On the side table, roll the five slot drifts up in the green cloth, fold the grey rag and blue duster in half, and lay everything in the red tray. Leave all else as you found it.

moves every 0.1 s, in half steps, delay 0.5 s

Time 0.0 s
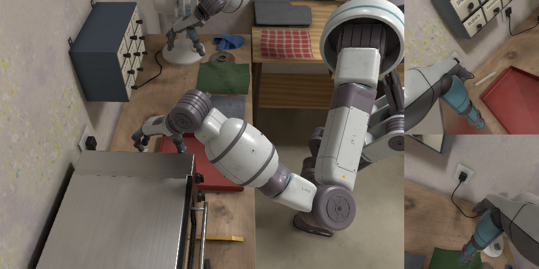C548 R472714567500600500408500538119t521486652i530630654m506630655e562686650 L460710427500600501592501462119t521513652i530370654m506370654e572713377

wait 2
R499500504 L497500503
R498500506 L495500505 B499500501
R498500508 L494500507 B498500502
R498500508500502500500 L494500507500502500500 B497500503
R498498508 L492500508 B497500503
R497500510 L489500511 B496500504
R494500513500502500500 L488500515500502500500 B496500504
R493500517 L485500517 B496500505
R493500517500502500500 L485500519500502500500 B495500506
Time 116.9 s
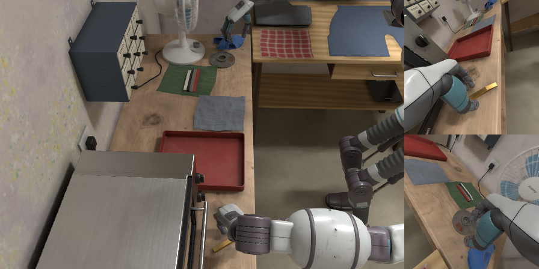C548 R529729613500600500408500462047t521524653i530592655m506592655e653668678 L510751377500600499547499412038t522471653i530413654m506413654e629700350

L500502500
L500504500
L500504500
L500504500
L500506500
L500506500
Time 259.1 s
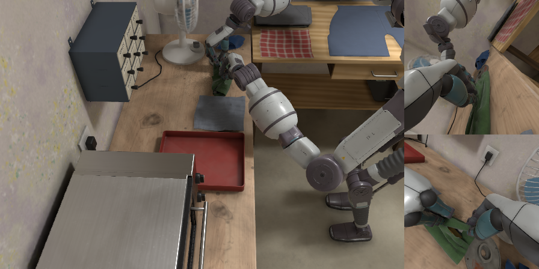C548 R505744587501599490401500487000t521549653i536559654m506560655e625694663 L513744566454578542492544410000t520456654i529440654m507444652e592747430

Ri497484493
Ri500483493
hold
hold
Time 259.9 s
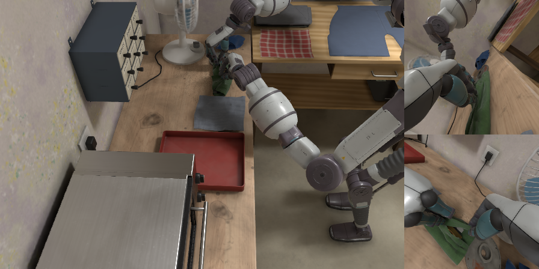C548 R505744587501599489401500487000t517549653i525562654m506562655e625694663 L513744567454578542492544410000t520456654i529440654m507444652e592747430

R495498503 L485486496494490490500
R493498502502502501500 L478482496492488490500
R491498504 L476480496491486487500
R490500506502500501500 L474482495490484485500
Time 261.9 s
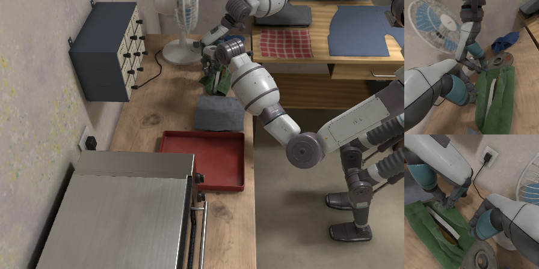C548 R500743587500600492401499488000t517549653i526562654m506562655e621695661 L497739563479597513544522413000t520451653i529435655m506441654e576734443

hold
hold
hold
R503504513 L495498488499500502500
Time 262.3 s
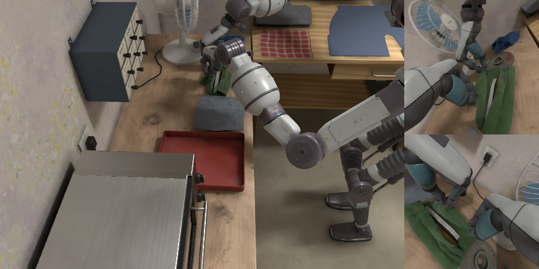C548 R500743587500600492401499488000t517549653i526562654m506562655e621695661 L497739563478597513544522413000t519451653i529435655m506440654e576734443

R503502511501500498500 L496498493501500502500
R505502505499500498500 L497498495503500503500
R503500503498500499500 L500498500505498505500
R506498500498500499500 L504496501505498505500
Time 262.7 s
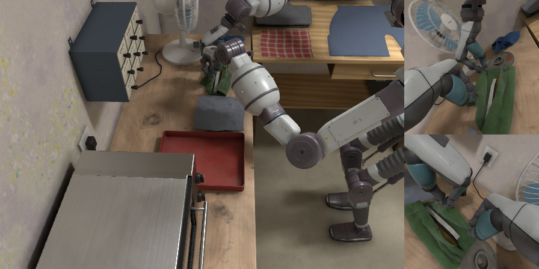C548 R500743587500600492401499488000t517549653i526562654m506562655e621695661 L497739563478597513544522413000t519451653i529435655m505440654e576734443

R507494498496500499500 L506494502507500504500
R509492498496500501500 L506490500507502504500
R511492499 L509490498508500502500
R511492499498500501500 L511490499508500502500
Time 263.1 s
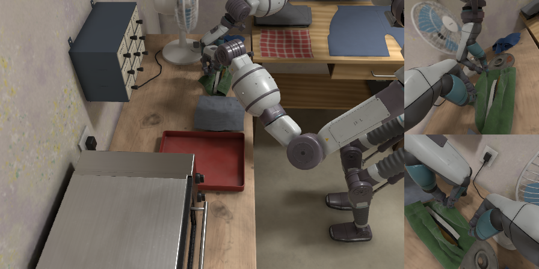C548 R500743587501600490401500488000t517549653i526562654m506562655e621695661 L497738564476596516544526414000t519451653i528436655m505440655e577735443

R511490499496500501500 L510490501508502502500
R511490499496500501500 L510488501510502503500
R508492500498500501500 L510488501510500503500
R508494500498498501500 L511492499508500502500
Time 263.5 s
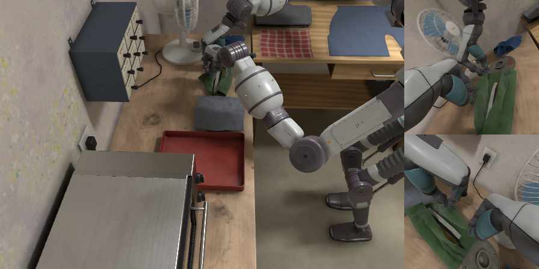C548 R502742586500599488401499489000t517549653i526562654m506562655e623694662 L498736565474594522543531415000t519451653i528436655m506441654e579737442

R507494498498498501500 L506492500506500502500
R504494499498500501500 L504494499504500501500
R504498499e505492505 L504496501
L502498501502502501500
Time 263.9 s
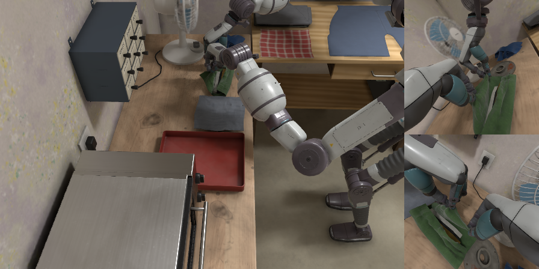C548 R504740586499599486401498489000t517549653i526562654m506562655e625693663 L500734565473592528542537417000t519452653i528437655m506441654e582740440

hold
hold
hold
R500496500 L502498501
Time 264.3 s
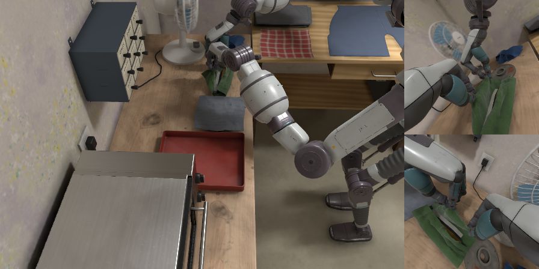C548 R505739586498599484401497489000t517549653i526562654m506562655e626692664 L501733565472591531542540419000t519452653i528437655m506441654e583741439

R500494500 L502496501
R502492501 L502494499
R504492499 L504492499
R504490499 L504490499500498500500
R502490499 L504490501
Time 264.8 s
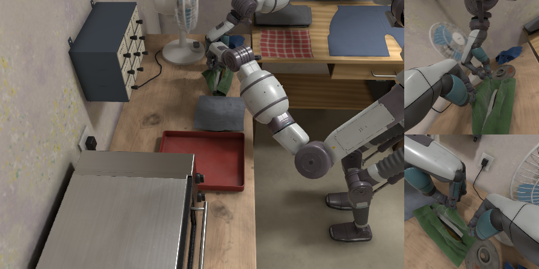C548 R505739586499599484401497488000t517549653i526562654m506562655e626692664 L502732565472591531541541418000t519452653i528437655m506441654e583741439

R502490499 L504490501
R502490499 L504490499
R504490499498498499500 L502490499
R504490499 L502492499
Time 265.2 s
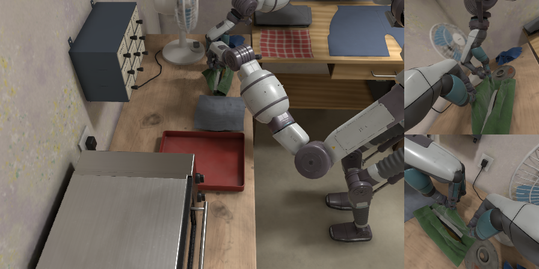C548 R506737586498599484401497488000t517549653i526562654m506562655e627691665 L502731565472591531541541418000t519452653i528437655m506441654e583741439

R502492499 L504492501
L504494501
R501498498
hold
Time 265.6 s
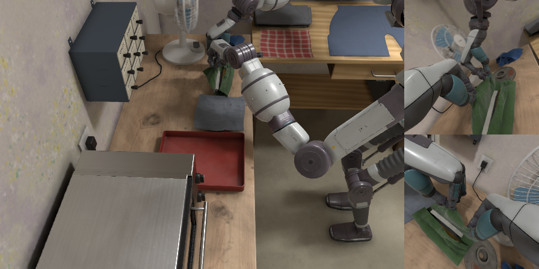C548 R506735585498599484401496488000t517549653i526562654m506562655e627691665 L503729565472591531542541419000t519452653i528437655m506441654e583740439

hold
hold
R502498501
R502496501 L500498500
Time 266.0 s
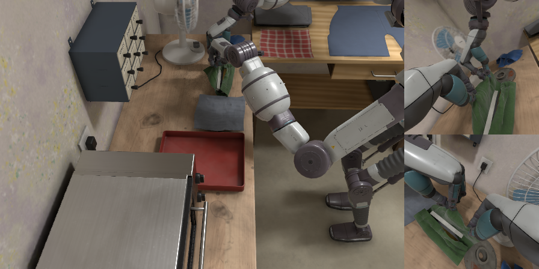C548 R507733585499599484401497488000t517549653i526562654m506562655e627690665 L504728565472591531542541419000t519452653i528437655m506441654e582740439

R504494501 L502498501
R504494501 L504498499501500498500
R504492499 L504498499
R504492499
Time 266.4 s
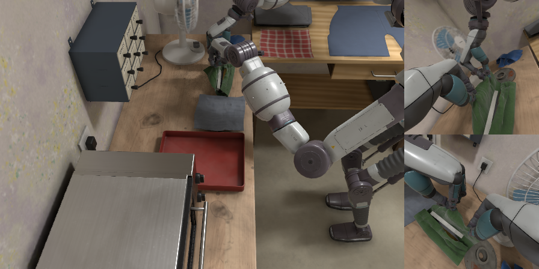C548 R507733585499599484401497488000t517549653i526562654m506562655e627690665 L504728565472591531542541419000t519452653i528437655m506441654e582740439

R504492499502500501500 L502498501
R504492499 L504498499
R502490499
R502490501 L502498499
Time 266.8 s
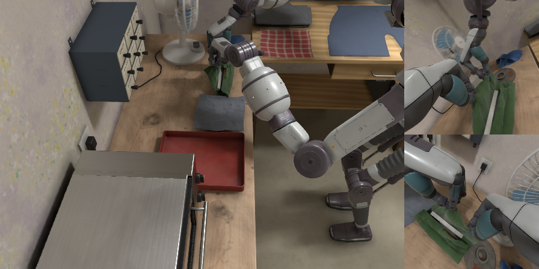C548 R507732585499599484401497488000t517549653i526562654m506562655e627690666 L504727565472591531542541419000t519452653i528437655m506441654e582740439

R502492501 L502498501
R504496501
R502498501
R500498500
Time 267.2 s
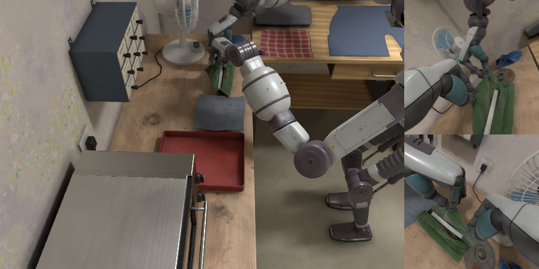C548 R508730585498599484401496488000t517549653i526562654m506562655e628689666 L505727564473591531542541419000t519452653i528437655m506441654e582740439

hold
hold
hold
R504500499 L504500499500502500500
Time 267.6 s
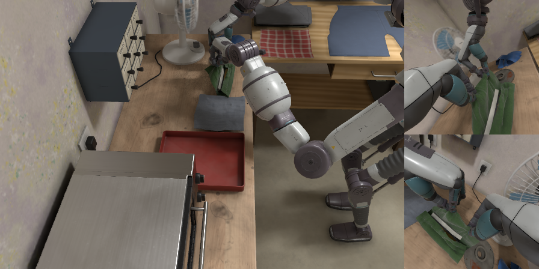C548 R509729585498599484401496488000t517549653i526562654m506562655e628689666 L505727564473591531542541419000t519452653i528437655m506441654e582740439

R506500500 L506500500
R509500498 L509502498
R511502499500502500500 L511502499
R511506499 L511506499
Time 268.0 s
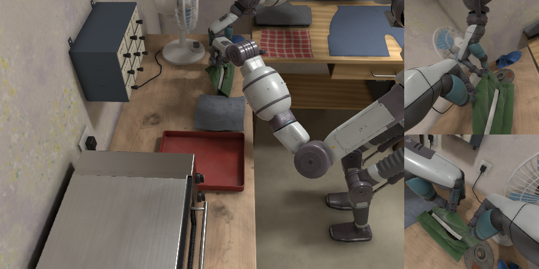C548 R509729585498599484401497488000t517549653i526562654m506562655e628689666 L505727564473591531542541419000t519452653i528437655m506441654e582740439

R511508499 L510508501
R507510498 L506512500
R502512499 L502512501
R500514500 L498512499
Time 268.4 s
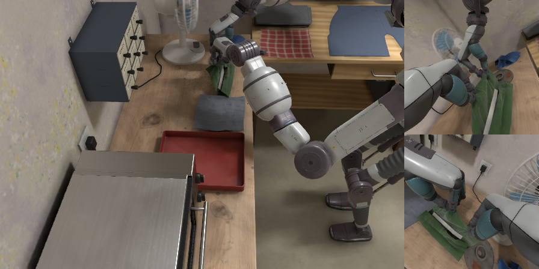C548 R510729585498599484401496488000t517549653i526562654m506562655e629688667 L507727564473591532541541419000t519452653i528437655m506441654e583741438

R498514499 L498512499
R498512501 L498512499
R498512501 L498512499
R496512501 L496512501
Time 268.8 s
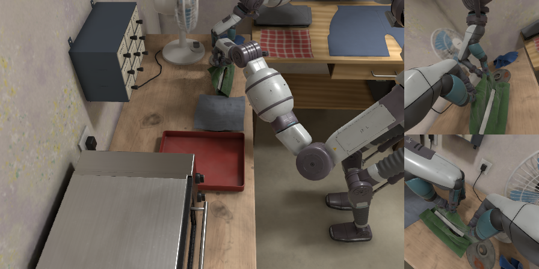C548 R512731584498599484401496489000t517549653i526562654m506562655e630689667 L508729564473591532541541419000t519452653i528437655m506441654e585742438

R494512500 L496512501
R494512500 L494510500
R493510502 L494510500
R495508503 L494508500
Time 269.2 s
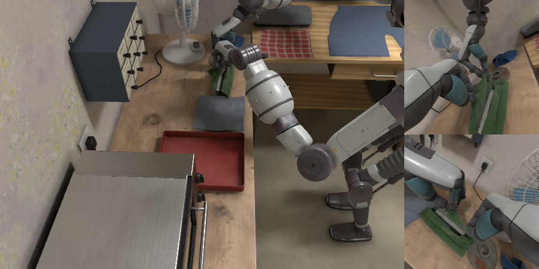C548 R512734585498599484401497489000t517549653i526562654m506562655e630690667 L508731564473591532541541419000t519452653i528437655m506441654e585743437

R498506501 L496506501
R498504499 L498504501499500502500
hold
hold
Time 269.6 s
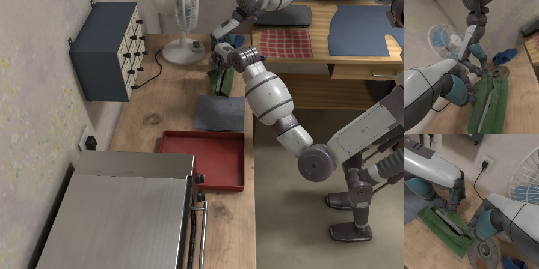C548 R510736585498599484401497489000t517549653i526562654m506562655e630691666 L507734564473591532541541419000t519452653i528437655m506441654e586743437

hold
R498502501499498502500 L496500499
R493504502 L492502500499502498500
R489508503499498504500 L487506501499504498500
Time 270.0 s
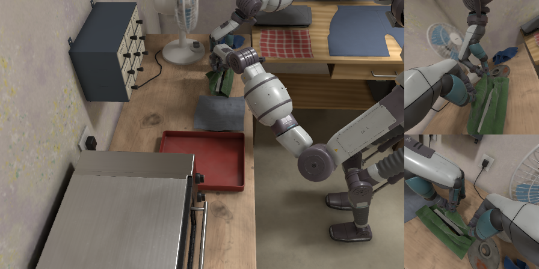C548 R510737585498599484401497489000t517549653i526562654m506562655e629692666 L506735564472591531541541418000t519452653i528437655m506441654e586743438

R485510502498498506500e498500499 L484508504499504498500
R481514503498496506500 L479510502499504498500
R476514504498496506500 L476510504499506498500
R474516503498496508500 L472512503497506497500
R474518503498496508500 L474512503497506497500
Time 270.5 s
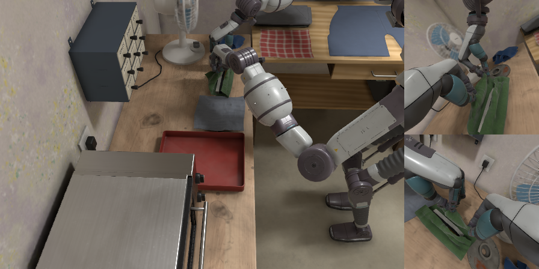C548 R509738585497599484401495488000t517549653i526562654m506562655e629692666 L505735564473591531540540418000t519452653i528437655m506441654e585742438

R476516504498496508500 L474512503497506497500
R478516504498496508500 L476514504499506496500
R480514505500496508500 L478510504499504498500
R482514504500498506500 L482508504499504498500
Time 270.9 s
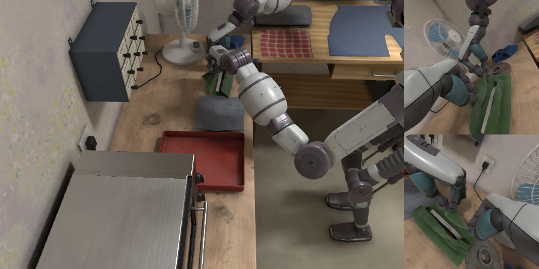C548 R504741586494598483401491485000t517549653i526562654m506562655e628693665 L501738565476592531538538416000t519452653i528437655m506441654e581739439

R487510503499498504500 L487506503
R491506502499498504500 L489506501498502499500
hold
R498500499
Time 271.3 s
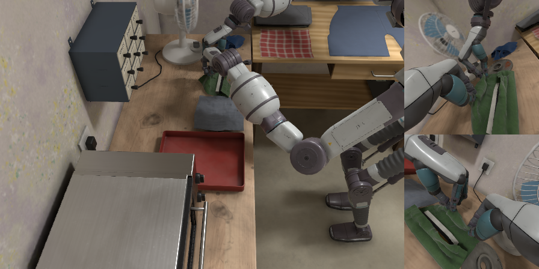C548 R499744587489598481403486482000t517549653i526562654m506562655e628696664 L495740566480593530535536413000t519451653i528437655m506443653e578736441

hold
hold
L501498498501500498500t505476491i501518493m501503498
L501496498499498498500t504492497i501501500m500490502
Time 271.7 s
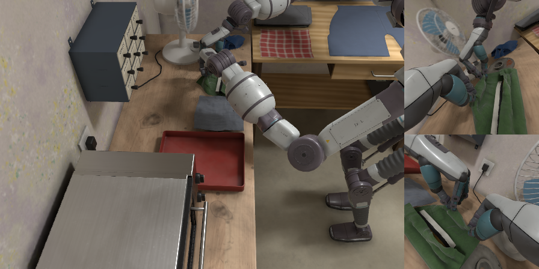C548 R496746587486597481403482481000t517549653i526561654m506562655e627697663 L493742567481594529534534412000t519452653i528437655m506443653e576735442

L501494498497494497500t501524502i500473503m498467505
L501492498497492497500t501544502i497452501m499450503
R499502502 L502488499495492495500t501541501i499457499m500462500
L503486497495490495500t500527498i499476497
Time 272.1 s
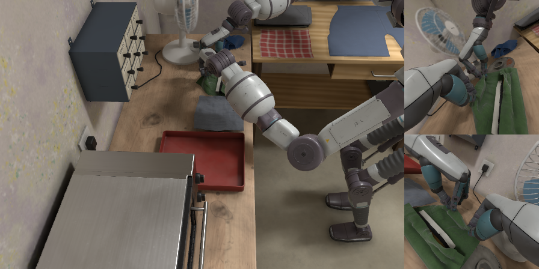C548 R496746587486597481403482481000t517549653i526561654m506561655e627697663 L493742567482594529534534412000t520451653i531437655m506443653e576735442

R499500502 L505486495493488494500i499490498m501490498
R501500502499498502500 L510488494491486494500
L511490497493484494500m500495499
L513494497496482493500
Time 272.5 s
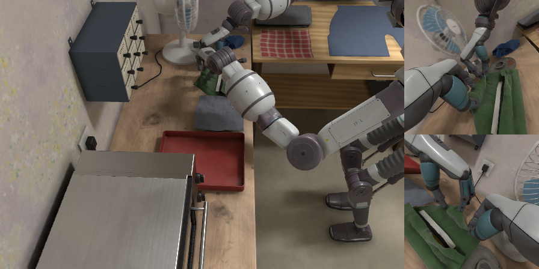C548 R496746587486597481403482481000t517549653i526561654m506561655e627697663 L493740566483595526539531413068t521486655i531397657m505397657e576734443

R499500502 L513496497496480493500
R498500501500498500500 L514498495496480493500
R499502504 L516500496496480493500
L516500496495478495500e497494495
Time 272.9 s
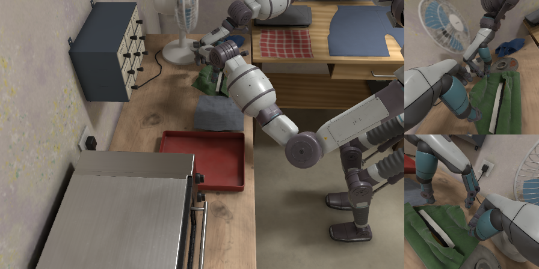C548 R496746588485597481404482480000t517549653i526561654m506561655e628697663 L495737565485597520549525416089t521497653i530388655m506388655e575733444

R499500502499500502500 L518500496495478495500e488482484
R499500502 L518500496497480495500e492488490
L518502496498480493500
R499502502500498500500 L518502496498480493500
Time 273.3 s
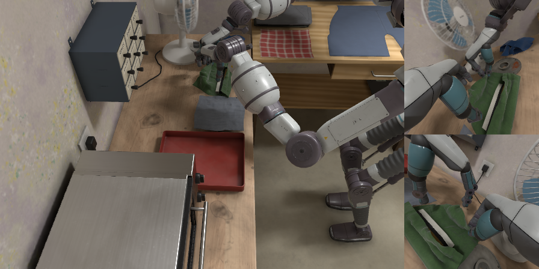C548 R496746588485597481404482480000t517549653i526561654m506562655e628696663 L498737563488598516562520424090t521497653i530387655m506387654e576735446

L518502496496480493500
R499500502 L519502497496480493500
R501500502498500501500 L517500498496478493500
L515504498496478493500
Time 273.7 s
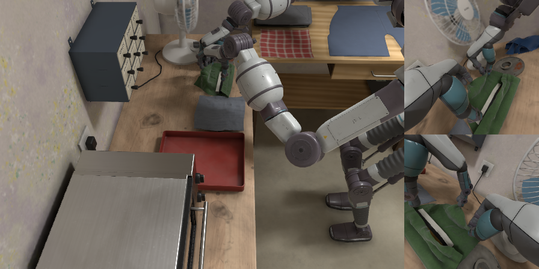C548 R496746588485597480404481480000t517549653i526561654m506561655e628696663 L501737563490599512572516433090t521497653i530387655m506387654e575733444

R499502502 L513504497495480495500
R499502504500498500500 L515504498495480495500
L517510498497480495500
L521516498497480495500
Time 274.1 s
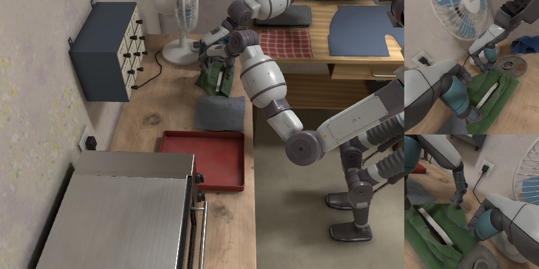C548 R496746589485597480404480479000t517549653i526561654m506562655e628696664 L506738562494599509584510446090t521497653i530387655m506387654e576735448

L519518499497482495500
R499500502498498501500 L515514500497484495500
L508512500499488498500
L504510499499492498500
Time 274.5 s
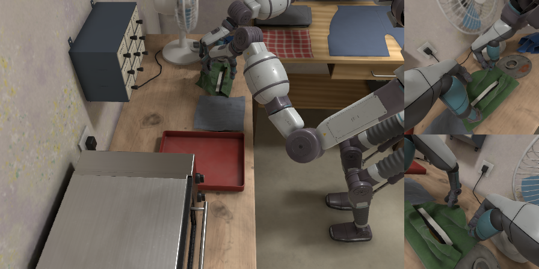C548 R496747589484597479404480478000t517549653i526561654m506562655e629696664 L509739561497600506591505459090t521497653i530387655m506387654e578737452

L502506501
R500500500
hold
hold
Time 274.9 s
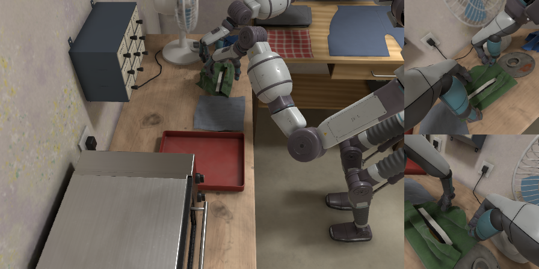C548 R496747590484596478405479478000t517549653i526561654m506562655e629696664 L512742561500600505596502471090t521497653i530387655m506387654e580739455

L500506500
L500516500498498501500
L499526502498496501500
L501530504498496501500
L501530504498496499500e504504499
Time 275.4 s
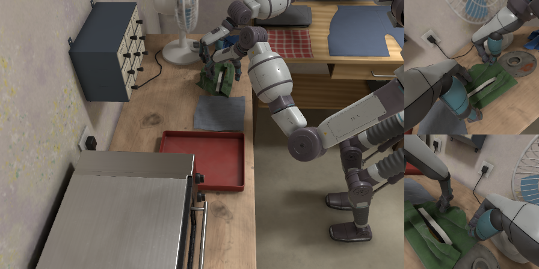C548 R496747590484596478405479478000t517549653i526561654m506562655e629696664 L513743561501600504596501472090t521497653i530387655m506387654e580740455

L499524502
L498518499498498501500
L500514500
L499508502
